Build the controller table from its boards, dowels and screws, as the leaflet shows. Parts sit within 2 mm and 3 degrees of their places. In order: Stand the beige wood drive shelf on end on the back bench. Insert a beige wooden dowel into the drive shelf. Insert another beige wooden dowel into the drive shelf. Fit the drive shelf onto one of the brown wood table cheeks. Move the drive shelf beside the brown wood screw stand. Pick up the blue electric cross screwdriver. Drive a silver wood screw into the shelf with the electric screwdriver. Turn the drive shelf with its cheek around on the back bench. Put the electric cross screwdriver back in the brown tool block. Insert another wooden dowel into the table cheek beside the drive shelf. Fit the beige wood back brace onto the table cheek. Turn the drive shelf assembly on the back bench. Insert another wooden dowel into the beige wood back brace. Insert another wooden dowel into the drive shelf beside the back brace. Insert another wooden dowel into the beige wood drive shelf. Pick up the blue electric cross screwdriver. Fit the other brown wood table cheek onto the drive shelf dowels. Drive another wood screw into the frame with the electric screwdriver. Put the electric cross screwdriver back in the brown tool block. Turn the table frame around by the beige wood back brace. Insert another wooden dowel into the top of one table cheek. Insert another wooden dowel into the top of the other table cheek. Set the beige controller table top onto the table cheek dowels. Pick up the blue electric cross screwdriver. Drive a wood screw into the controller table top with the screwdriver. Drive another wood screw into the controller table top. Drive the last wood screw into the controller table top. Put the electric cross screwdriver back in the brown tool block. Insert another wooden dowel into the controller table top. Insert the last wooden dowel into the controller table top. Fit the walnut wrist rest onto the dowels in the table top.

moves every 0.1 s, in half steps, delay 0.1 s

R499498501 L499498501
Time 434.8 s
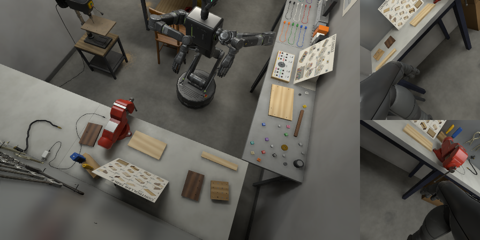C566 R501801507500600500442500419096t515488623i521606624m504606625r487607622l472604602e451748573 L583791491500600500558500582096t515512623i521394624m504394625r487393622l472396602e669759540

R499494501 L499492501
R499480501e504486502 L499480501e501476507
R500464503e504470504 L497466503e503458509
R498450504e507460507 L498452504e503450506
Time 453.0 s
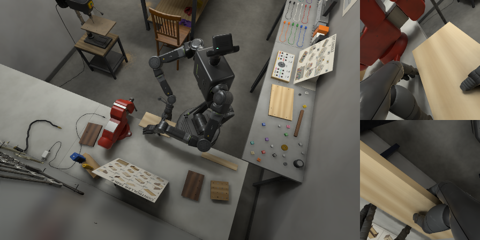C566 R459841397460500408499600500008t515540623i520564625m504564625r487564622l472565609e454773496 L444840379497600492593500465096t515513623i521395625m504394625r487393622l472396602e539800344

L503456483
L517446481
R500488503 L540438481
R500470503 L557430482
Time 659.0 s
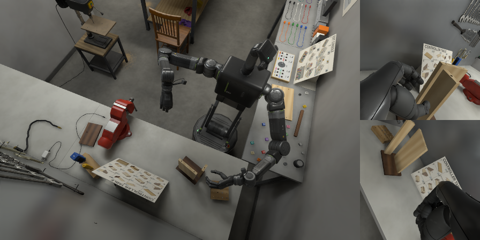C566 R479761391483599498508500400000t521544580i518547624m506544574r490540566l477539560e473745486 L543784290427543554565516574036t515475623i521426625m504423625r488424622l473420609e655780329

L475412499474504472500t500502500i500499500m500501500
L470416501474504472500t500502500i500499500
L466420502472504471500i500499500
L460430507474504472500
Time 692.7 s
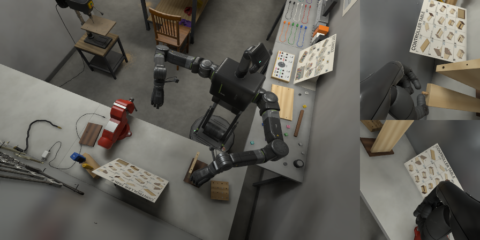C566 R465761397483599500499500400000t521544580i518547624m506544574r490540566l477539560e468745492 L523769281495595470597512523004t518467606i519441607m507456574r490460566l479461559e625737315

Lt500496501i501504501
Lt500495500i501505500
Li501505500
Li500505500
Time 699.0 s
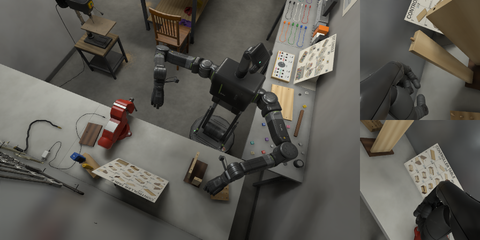C566 R465761397483599500499500400000t521544580i518547624m506544574r490540566l477539560e468745492 L545790271501597476593508537005t517467606i518438608m506456574r490460566l479461559e642746314

L535610505497496500500e527542505
L531610509e522540506
L522602515497498500500e514540506
L517598515496496501500
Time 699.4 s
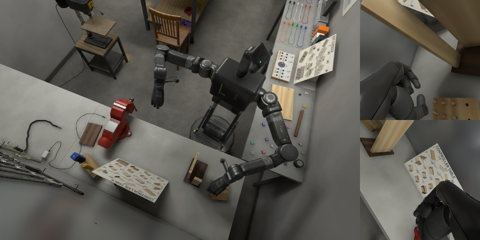C566 R465761397483599500499500400000t521544580i518547624m506544574r490540566l477539560e468745492 L552813272502597475592508539005t517467606i518438608m506456574r490460566l479461559e648755315

L511576512
L508552509497498500500
L506524506
hold
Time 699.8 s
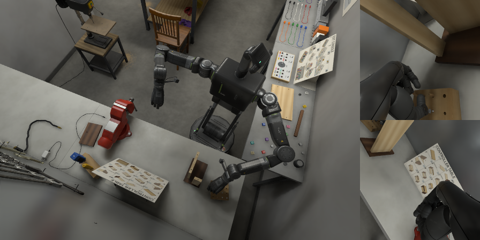C566 R465761397483599500499500400000t521544580i518547624m506544574r490540566l477539560e468745492 L555830274503596473591509541005t517467606i518438608m506456574r490460566l479461559e649763316

hold
hold
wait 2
L500510500
L500524500
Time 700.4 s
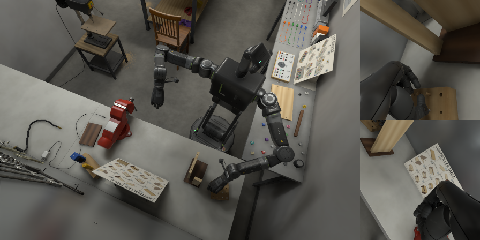C566 R465761397483599500499500400000t521544580i518547624m506544574r490540566l477539560e468745492 L555831275503596473591509541005t517467606i518438608m506456574r490460566l479461559e649764316

L500530500
L500524500
L501512501
hold
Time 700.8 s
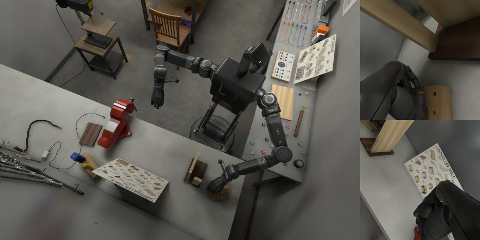C566 R465761397483599500499500400000t521544580i518547624m506544574r490540566l477539560e468745492 L554836274503596473591509541005t517467606i518438608m506456574r490460566l479461559e647767316

hold
hold
Lt501496501i501505500
hold
Lt500496500i501505500
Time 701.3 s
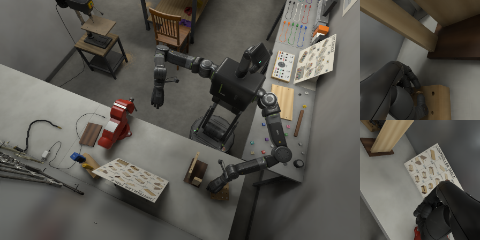C566 R465761397483599500499500400000t521544580i518547624m506544574r490540566l477539560e468745492 L555837274503596473591509541003t517466606i518439608m506456574r490460566l479461559e647767316

Li501505500
Li500505500
Lt500499500i500505499
Lt500501499i500501499
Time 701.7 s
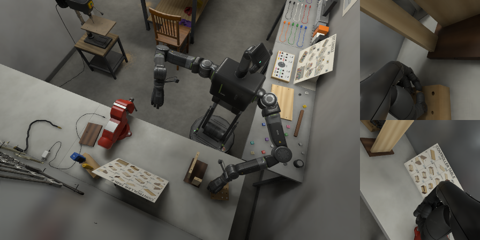C566 R465761397483599500499500400000t521544580i518547624m506544574r490540566l477539560e468745492 L555837274503596473591509541000t517463607i519445608m506456574r490460566l479461559e647767317

Lt501498497i501503497m500500497r500499498l500500498
Lt501498498i501502498r500500497
Lt500497499m500500497r500500497l500500497
L503490500i500502500m500500497r500500497
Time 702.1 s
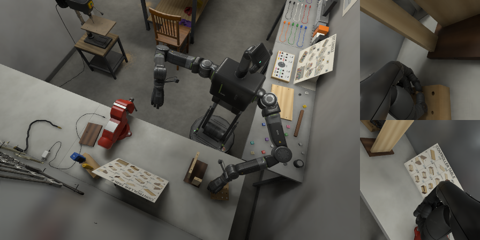C566 R465761397483599500499500400000t521544580i518547624m506544574r490540566l477539560e468745492 L555837274503596473591509541000t518463605i519447607m506456572r490460564l479461558e647767317

L501478501m500500497r500500497l500499498
L501466501m500500497r500499498l500499498
L501460504501502501500
L497446511501504501500e510470496
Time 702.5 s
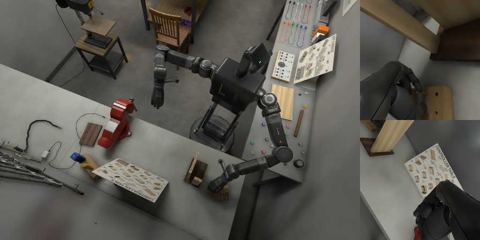C566 R465761397483599500499500400000t521544580i518547624m506544574r490540566l477539560e468745492 L555833274503596473591509541000t517463606i519447608m506456568r490460561l479460555e648766316

L494426520501506501500e513462496
L486408529501506504500e510458496
L476398536501508504500
L468396539503510503500
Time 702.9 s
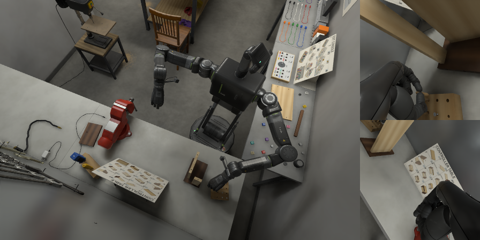C566 R465761397483599500499500400000t521544580i518547624m506544574r490540566l477539560e468745492 L553819278500596473592510538000t517463606i519447608m506456567r490459560l479460554e650759316

L461396537503510503500
L454398536503510503500
L450400534501510501500
Re500502500 L445404533501510501500e453454495
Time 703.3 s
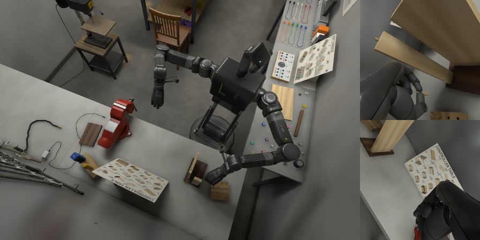C566 R465761397483599500499500400000t521544580i518547624m506544574r490540566l477539560e468745492 L544797286496597475594512531000t517463606i519447608m506456567r490459560l479460554e647751314

L441404531501508501500
L437406527500508500500
L433408522500510500500
L429414518497512500500
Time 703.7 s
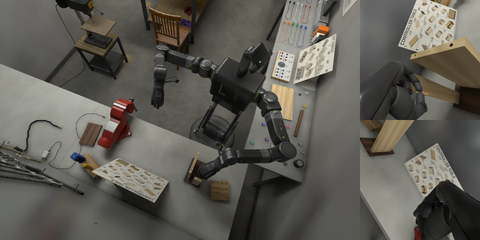C566 R465761397483599500499500400000t521544580i518547624m506544574r490540566l477539560e468745492 L531778292494597476596512525000t517463606i519447608m506456567r490459560l479460554e636741314

L425426514496512498500
L435454510496510496500t501497499i501503498r500499499
L460496505496508496500t501496499i501504498m500500499r499499498l500499499e452490510
L484516501496506496500t501496498m500499498l500499498e480498505
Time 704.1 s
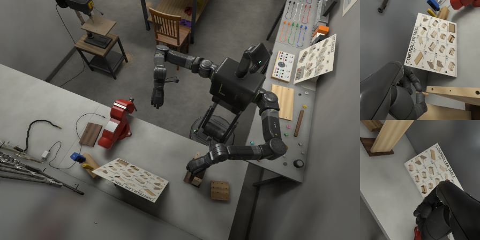C566 R465761397483599500499500400000t521544580i518547624m506544574r490540566l477539560e468745492 L516763295494597475598511517000t517463606i519447608m506456567r490459560l479460554e619735316

Li500505498m500499498r500499498
L504500499499500501500t500495498i500505497m500499498r500499498l500499498
Lt501495498m500500498r500499498
Lm500500498
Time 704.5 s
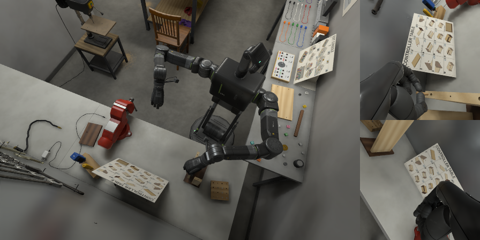C566 R465761397483599500499500400000t521544580i518547624m506544574r490540566l477539560e468745492 L514766295495596473599509514000t518463606i519447608m506455565r490458558l478459552e617734317

L501500501t501494497i501506496
L503504503492500500500t501492496i502507495
L504508507483500500500
L504508507480500499500
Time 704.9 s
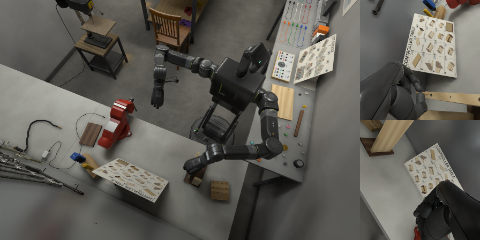C566 R465761397483599500499500400000t521544580i518547624m506544574r490540566l477539560e468745492 L513766295495595471599509514000t518463606i519447608m506455563r490457557l478458551e617734317

L504508504484500501500i500508495r500500499
L503506500492500500500
L502508496
L500506497t501494497i502506496l500500499
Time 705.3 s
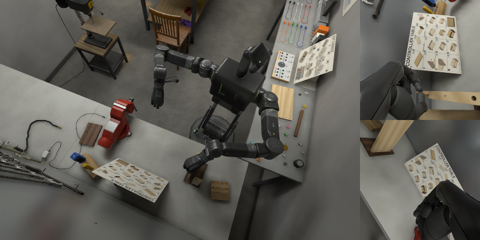C566 R465761397483599500499500400000t521544580i518547624m506544574r490540566l477539560e468745492 L513768295495592460599511513000t518463606i519447608m506455563r490457556l478458551e618734316

L503508500t501496498i501505497
Lt501494498i501506497
Lt500493497i500506497l501500500
Lt501492496i501507496
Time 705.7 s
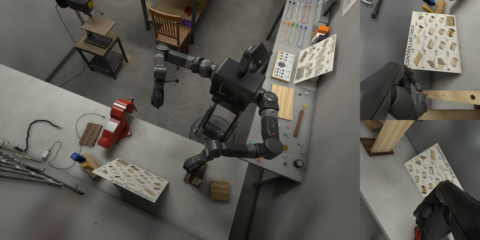C566 R465761397483599500499500400000t521544580i518547624m506544574r490540566l477539560e468745492 L513769295495592460599510513000t518463606i519447608m506455563r490457556l478458551e617735316

Lt501491495i501508495
Lt502490495i502509495
Lt502484491i503515490m500500501r500500501l500501501
L503500500t504476483i505521482
Lt504474481i506523480
hold
L503504500m500500499r500499499l500499500
L503514500
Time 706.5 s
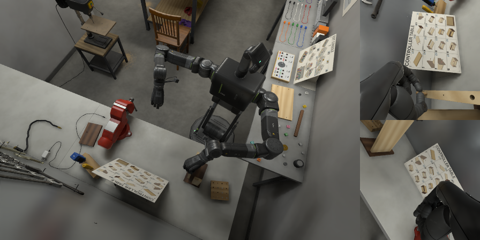C566 R465761397483599500499500400000t521544580i518547624m506544574r490540566l477539560e468745492 L513769295496592460599510513000t518463606i519447609m506455564r490457557l478459551e617735316

L504524499
L504530499
L504536499
L503540497
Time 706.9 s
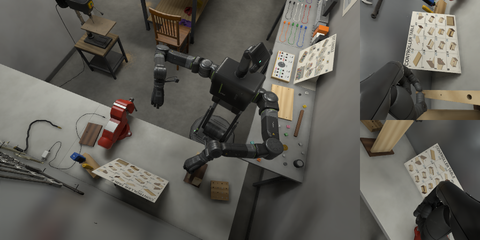C566 R465761397483599500499500400000t521544580i518547624m506544574r490540566l477539560e468745492 L513771295495591460599511513000t517462606i519447608m506455563r490457556l478458551e618736316

L503534497
L501520499
L501510499
L500502500
